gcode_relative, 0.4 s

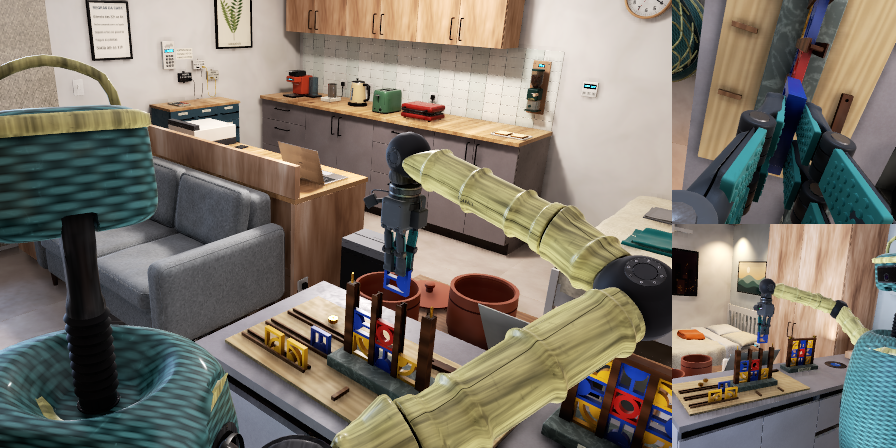R 665 -307 323, 0 1 -100, 83 -56 0, 11. Base. Camera -429 -320 821, 93 12 -36, 15 -99 4

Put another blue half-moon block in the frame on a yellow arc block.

G91 G1 X-7.0 Y-36.2 Z-19.2 A0.0 B0.0 C0.0 S0.0
